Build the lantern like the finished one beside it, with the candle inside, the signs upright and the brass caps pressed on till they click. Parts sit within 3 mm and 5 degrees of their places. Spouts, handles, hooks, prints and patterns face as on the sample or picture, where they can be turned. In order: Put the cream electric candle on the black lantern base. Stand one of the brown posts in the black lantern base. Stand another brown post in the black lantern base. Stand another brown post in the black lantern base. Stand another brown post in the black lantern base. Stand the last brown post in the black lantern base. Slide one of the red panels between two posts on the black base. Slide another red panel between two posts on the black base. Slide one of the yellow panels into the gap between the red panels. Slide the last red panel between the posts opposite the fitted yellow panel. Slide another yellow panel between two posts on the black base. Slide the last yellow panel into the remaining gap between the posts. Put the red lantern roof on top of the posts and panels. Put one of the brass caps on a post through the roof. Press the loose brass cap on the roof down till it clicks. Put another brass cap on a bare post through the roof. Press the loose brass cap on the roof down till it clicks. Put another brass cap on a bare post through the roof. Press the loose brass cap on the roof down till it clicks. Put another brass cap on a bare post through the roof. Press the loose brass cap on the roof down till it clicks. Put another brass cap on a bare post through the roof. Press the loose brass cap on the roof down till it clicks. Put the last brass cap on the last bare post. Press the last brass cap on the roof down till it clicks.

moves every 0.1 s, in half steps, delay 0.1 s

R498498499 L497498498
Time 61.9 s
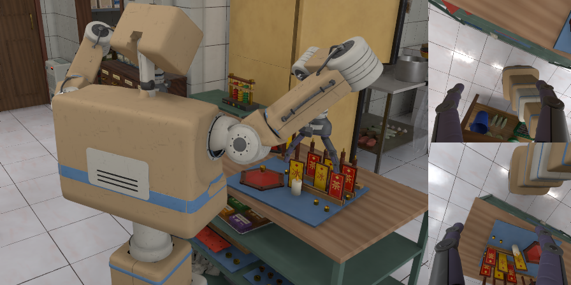C523 R577628524500600500412500547126t500426646i500574647e579544469 L452634637500600500588500453126t500575646i500426647e408553604

B500501498
B500502494
R497496498 B499505489
B499508483
B499510477
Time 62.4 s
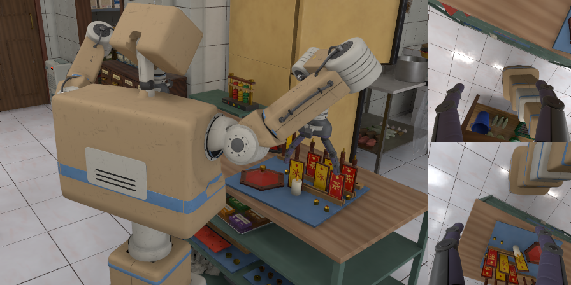C523 R576628521500600500413500549126t500426646i500574647e577544468 L454634638500600500587500451126t500575646i500426647e409553605

B498512471
B498515466
B498517461
B498519455
B497522450
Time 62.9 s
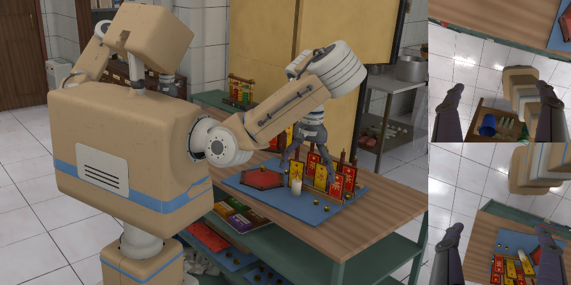C523 R570628510500600500420500560126t500426646i500574647e566544457 L463634640500600500580500440126t500575646i500426647e414553613

B497524445
L496498499 B497525442
B497527438
B497529433
B497530431
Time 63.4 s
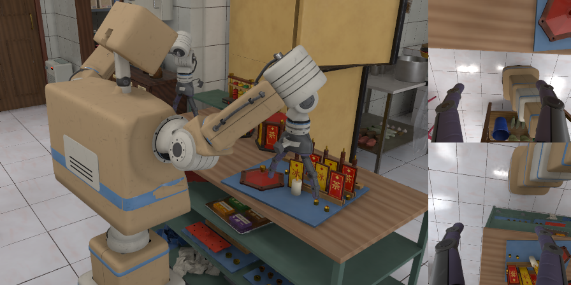C523 R556628491500600500435500576126t500426646i500574647e541544441 L480634642500600500565500424126t500575646i500426647e426553626

B497532426
B497533424
B497535420
B497536419
B497537416
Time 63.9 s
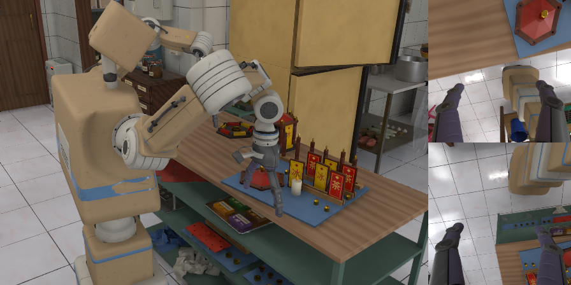C523 R533628473500600500459500591126t500426646i500574647e506544429 L503634639500600500541500409126t500575646i500426647e446553638

B497537416
B497536416
B497537413
B497538413
B497537416
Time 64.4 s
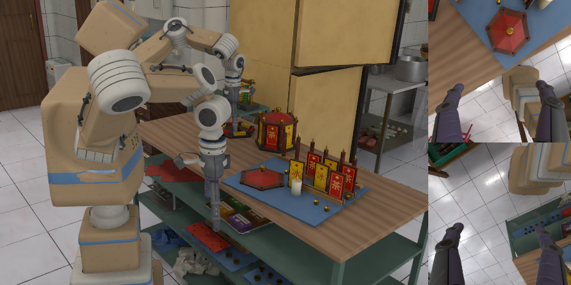C523 R501628461500600500490500600126t500426646i500574647e462544428 L526634628500600500510500401126t500575646i500426647e472553645

B497537414
B497536416
B497537416
B497536419
B497534422
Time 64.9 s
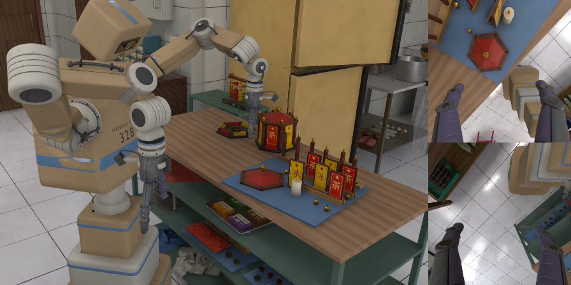C523 R468628460500600500522500598126t500426646i500574647e420544441 L544634610500600500478500402126t500575646i500426647e498553644

B497533425
B497533425
B497530431
B497528434
B498527438
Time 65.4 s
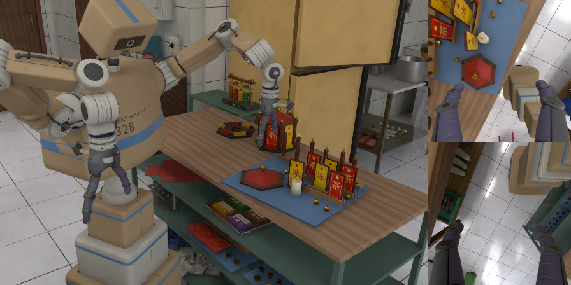C523 R440628467500600500548500588126t500426646i500574647e388544463 L555634591500600500452500412126t500575646i500426647e520553636

B498525442
B497524446
B497521451
B498519455
B498517460
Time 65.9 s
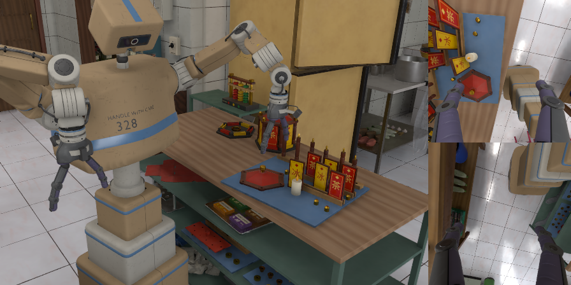C523 R421628478500600500565500576126t500426646i500574647e369544485 L559634576500600500435500424126t500575646i500426647e535553626

B498516465
B498513471
B499510477
B499507483
B499505488
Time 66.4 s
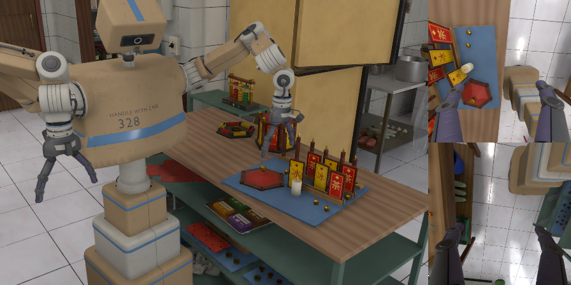C523 R412628485500600500573500568126t500426646i500574647e360544499 L560634567500600500427500432126t500575646i500426647e542553618

B500503494
hold
hold
hold
hold
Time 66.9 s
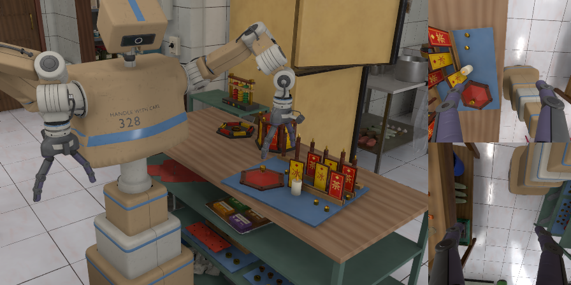C523 R411628486500600500574500567126t500426646i500574647e359544502 L560634565500600500426500433126t500575646i500426647e543553617

L498500503
R501510503e509498508 L501510503e504522493
R501524503e512506515 L501524503e510542492
R499532502e512516515 L501534503e512554493
R499524502e508514513 L498526503e511548495
R498512503e508504510 L498512503e511536495
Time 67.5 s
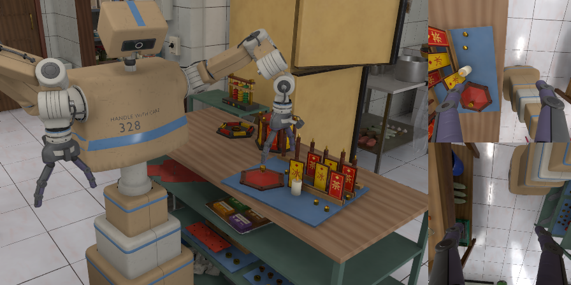C523 R411633486500600500574500567126t500426646i500574647e360545504 L560639565500600500426500433126t500575646i500426647e545560617

R499500504e507498504 Le506518494
hold
hold
hold
L496500502499498502500
L491506503498496506500
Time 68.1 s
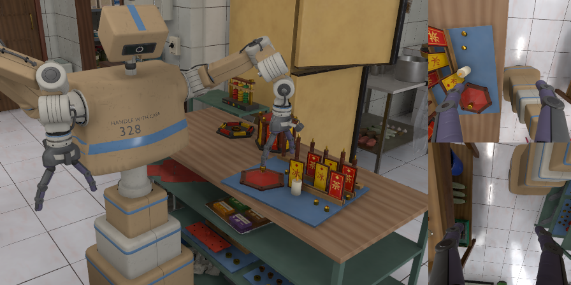C523 R411635486500600500574500567126t500426646i500574647e361546506 L560641565500600500426500433126t500575646i500426647e547565617

L485514504498490511500
L478520504495482518500
L469526506493474524500
L463528509492468531500e534552528
L460526509493460536500e538564540
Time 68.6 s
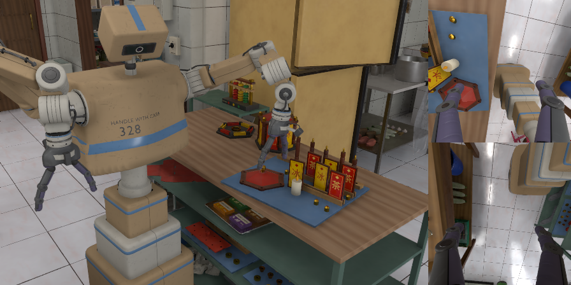C523 R411635486500600500574500567126t500426646i500574647e361546506 L555646565487599496436489424126t500575646i500426647e551570621

L462524513494452542500e537570549
L470520509492446545500e532570557
L487514501488444543500e527576564
L511510495487440537500e522578565
L534506499487436534500e513574571
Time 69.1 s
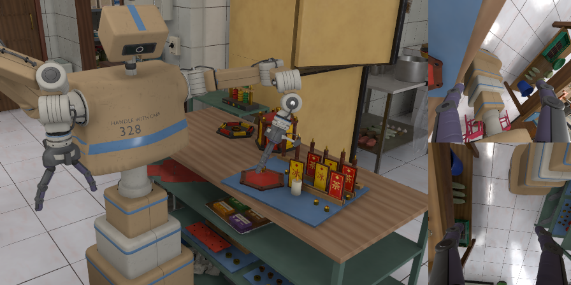C523 R411635486500600500574500567126t500426646i500574647e361546506 L546652566459588475484467407126t500575646i500426647e560588635

L557504509487430534500e503570582
L576500527489424534500e496562589
L597494545493418532500e484548595
L614488567494416527500e477530600
L628478590497414522500e467514600
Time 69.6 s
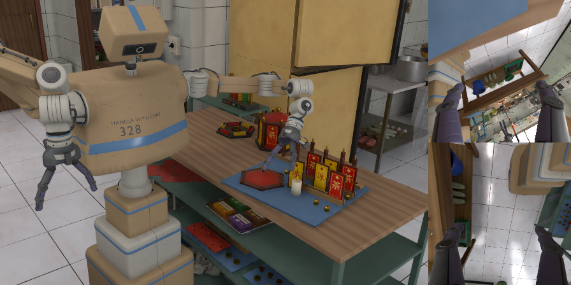C523 R411634486500600500574500567126t500426646i500574647e361546506 L564652570463571439555464425126t500575646i500426647e560605658

L619476618503414524500e463496598
L578494653517416540500e455472600
L528510685531416562500
L492506689540418570500e445420579
L474486673544420568500e451408552
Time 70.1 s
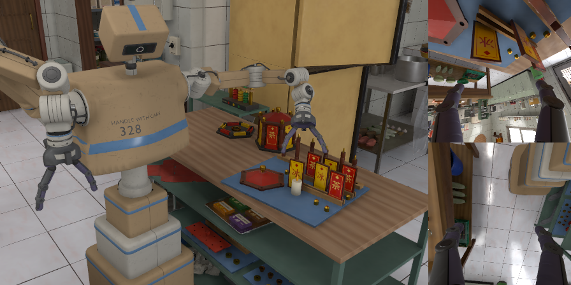C523 R411634486500600500574500567126t500426646i500574647e361546506 L589651606494572431599498489126t500575646i500426647e548600686

L467466644545424559500e458396523
L471450613544428546500e464392500
L486440575540438529500e475396476
L500434543538448518500e487402455
L507438514533458508500e496414442
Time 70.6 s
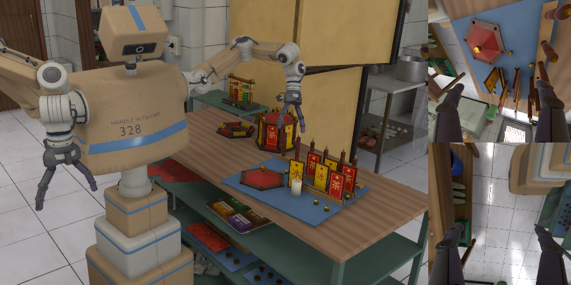C523 R411634486500600500574500567126t500426646i500574647e361546506 L584642642495591460573531561126t500575646i500426647e536572692

L508444496531464504500e498424434
L503452481528472502500e502438429
L500462471526476501500e504450428
L497472464522480500500e505460431
L494482465517486499500
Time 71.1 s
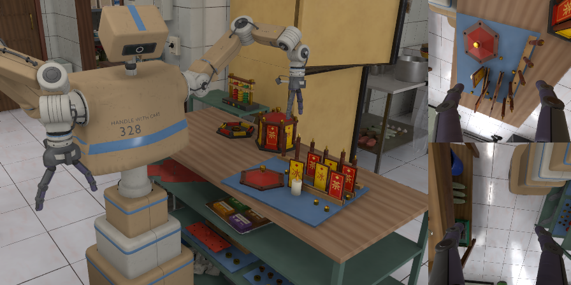C523 R411634486500600500574500567126t500426646i500574647e361546506 L586628641500599486548512587126t500575646i500426647e536553675

L493488467514490500500
L494492472512492501500
L494494479507494500500
L494496487
L495498497500498500500
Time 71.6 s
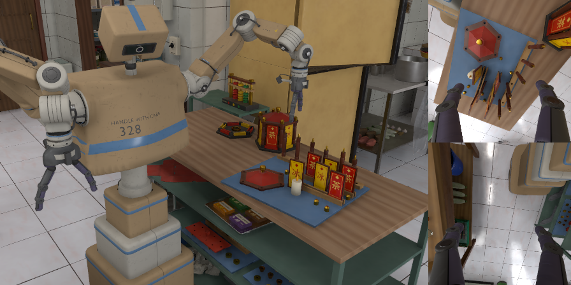C523 R411635486500600500574500567126t500426646i500574647e361546506 L586626632500600500539500592126t500575646i500426647e537548662

L497496501
L497496501500500500500
hold
hold
hold
hold
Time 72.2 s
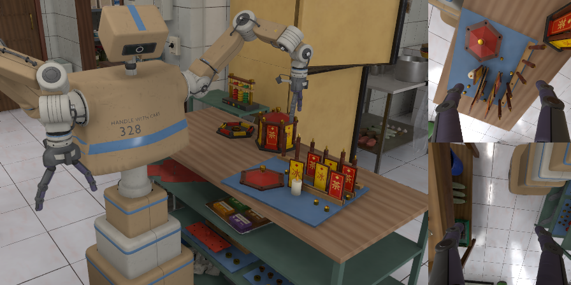C523 R411634486500600500574500567126t500426646i500574647e361546506 L585626632500600500538500592126t500575646i500426647e537548661

L496496502
L496494502
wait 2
L499496502t500499500i500501500
L497484501t500488500i500512500
L497474498500498500500
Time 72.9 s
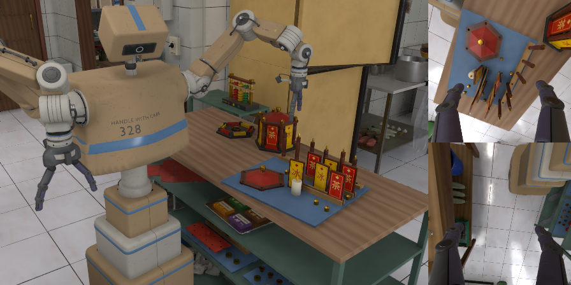C523 R411634486500600500574500567126t500426646i500574647e361546506 L585625632500600500538500592126t500574646i500426647e537547661

L497490486500486500500t500489500i500511500
L497514472500474500500t500493499i500510499
L497532462500466500500t500494500i500511500
L498536460500464500500t500495500i500511500
L496538459500464500500t500494500i500512500
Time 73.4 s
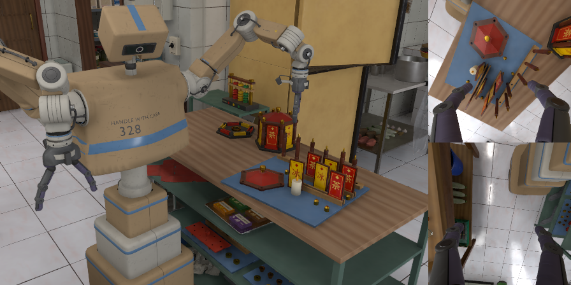C523 R411634486500600500574500567126t500426646i500574647e361546506 L585626626500600500523500597098t500559646i500444647e539548658

L496536459498464499500t500493500i500512500
L496538459498462499500t500492500i500512500
L498538460498464499500t500492500i500512500
L496538459498464499500t500492500i500510500
L496538459498462499500t500492500i500505500
